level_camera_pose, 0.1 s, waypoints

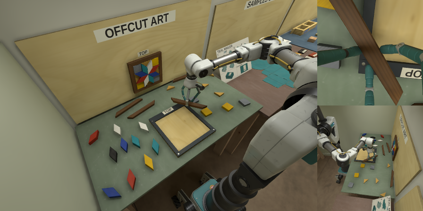R 162 708 688, 0 100 0, -99 0 -17, 33, tips 0 -22 199, 22 13 199, -19 9 198. Base. Camera 788, -4 73 68, 100 5 0
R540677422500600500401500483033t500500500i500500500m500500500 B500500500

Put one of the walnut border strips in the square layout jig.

R545678413500600500401501513018t500502500i493496499m503500499
